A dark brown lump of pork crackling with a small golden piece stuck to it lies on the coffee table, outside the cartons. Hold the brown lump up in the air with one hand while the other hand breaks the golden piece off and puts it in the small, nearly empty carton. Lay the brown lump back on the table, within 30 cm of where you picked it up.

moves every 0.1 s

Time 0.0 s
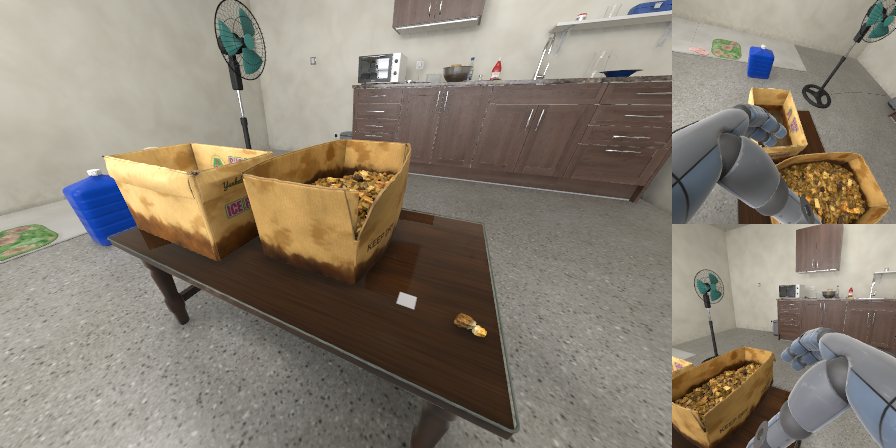C529 R582469279440568542534474591083t517489604i526592607m507592607e618513209 L463429327555558560583462459083t517511604i526408607m507408607e390420277

R500499499t500501500i500499500m500499500 L500499499
R499501500498500498500t500511501i500488500m500488500
R497506502496501495500
R493518508494502492500t500515501i500488500m500488500
R490533514492502490500t500508500i500489500m500489500
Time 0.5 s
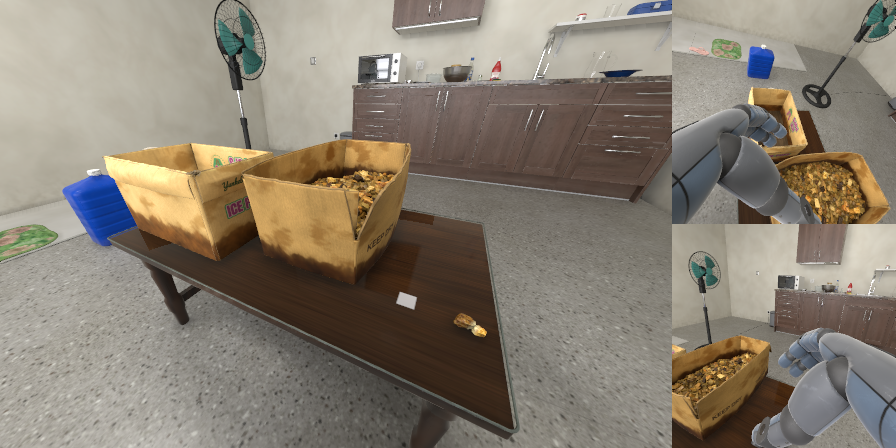C529 R581476281447576537533478592062t517502606i526579607m507579607e618512209 L463429327555558560583462460083t517511604i526408607m507408607e390420277

R487542518491502489500t500512501i500493500m500496500
R486545519492502491500t500504500m500496500
R486545519494502492500t500512499i500493499m500497499
R487545519495501493500t501522496i500484497m500492499
R487544519495501493500t500506500i500494500m500497500
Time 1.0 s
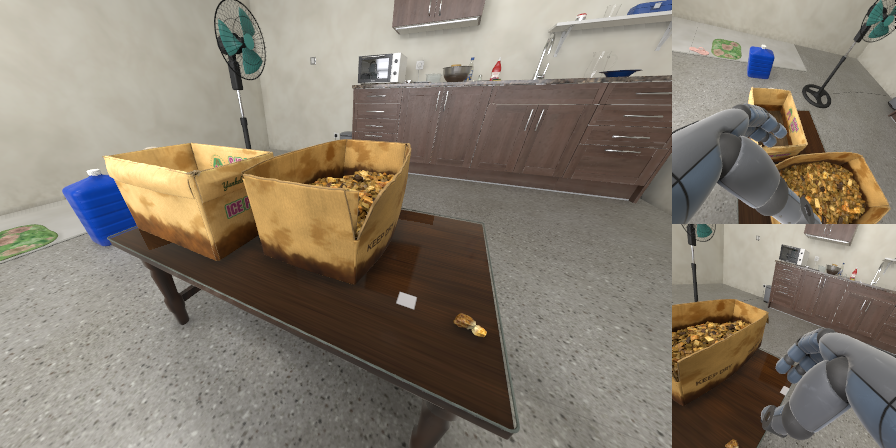C529 R574502292461588527533486593032t517520604i526568606m507568606e613518211 L463429327555558560583462460083t517511604i526408607m507408607e390420277

R486545520494502493500t500492500i500502500m500502500
R486545520495502494500i500506501m500506501
R486545519495501494500
R487545519495501494500t500495500
R487545519495501494500
